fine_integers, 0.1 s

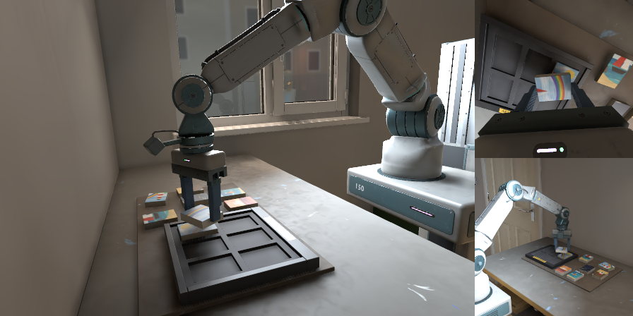R 666 52 74, 0 -1 -100, 49 -87 1, 67. Base. Camera 757 583 291, -30 -93 -21, -95 32 -5
66556,5180,7382,30311,7872,-54,6735,0,0,0

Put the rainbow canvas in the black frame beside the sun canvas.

66734,6238,7473,29501,10481,-44,6401,-17,0,-5
